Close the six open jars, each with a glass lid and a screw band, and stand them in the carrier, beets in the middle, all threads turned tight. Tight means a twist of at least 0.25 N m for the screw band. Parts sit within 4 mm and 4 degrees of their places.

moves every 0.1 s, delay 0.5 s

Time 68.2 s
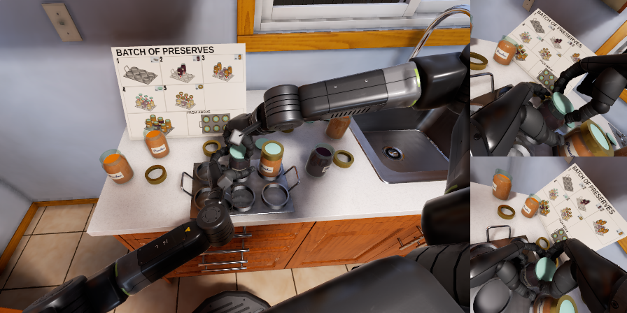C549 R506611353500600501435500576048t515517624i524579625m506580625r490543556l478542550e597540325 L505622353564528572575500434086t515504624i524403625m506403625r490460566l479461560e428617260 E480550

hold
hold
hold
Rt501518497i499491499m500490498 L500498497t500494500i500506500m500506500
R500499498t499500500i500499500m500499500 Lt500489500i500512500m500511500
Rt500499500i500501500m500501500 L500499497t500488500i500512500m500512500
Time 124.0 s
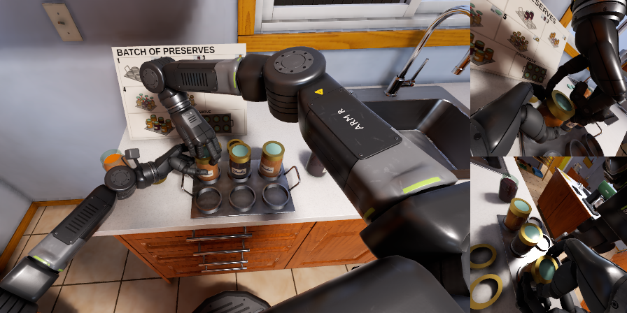C549 R482612351500600500571500429057t515510625i523583626m507582626r490540566l479539559e528549333 L481622351596528499499500400059t515490624i524416626m506416625r490457556l478458551e406607255 E480550

R501499499500557501500l500500498e542504509
R501499499500560501500r500500497l500500498
R501499499500560501500l500500498e558500506
R501499499500561501500
R500499499500561501500t503535491r500501498l500501498e561493498
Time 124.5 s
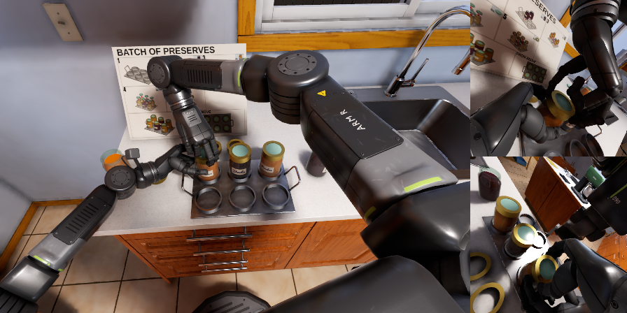C549 R482612351500600500542500409055t514513625i524582625m506582625r490540562l479540556e534551335 L481622351596528498498500400059t515490624i524416626m506416625r490457556l478458551e406607255 E480550

R500499499500561501500
R500499499500557501500e547483492
R500499499500552501500r500501499l500501499
R499499499500547501500e522467492
R499499499500538501500
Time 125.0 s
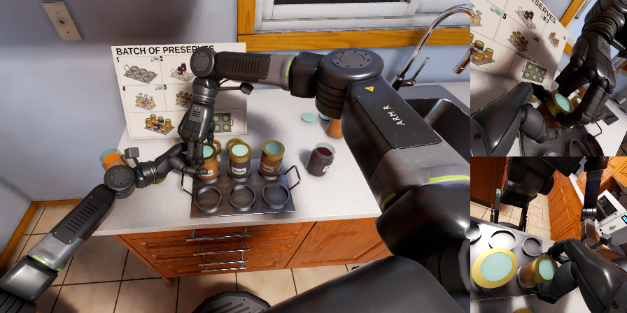C549 R482612351500600501446501416054t515512625i523582625m506581625r490540559l478540553e561550337 L481622351596528498498500400059t515490624i524416626m506416625r490457556l478458551e405607255 E480550

R499499499500530500500r500501499e498463495
R499499499500525500500
R499498499500523500500
R500499498500524501500e486469494
R500499498500525500500e491484497
